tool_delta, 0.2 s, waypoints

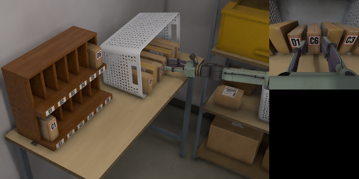R 188 969 1549, -88 12 46, 46 0 89, 50. Base. Camera 1037, 0 59 81, 100 -1 0

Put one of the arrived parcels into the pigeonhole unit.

R499500533500499500500 B500500500
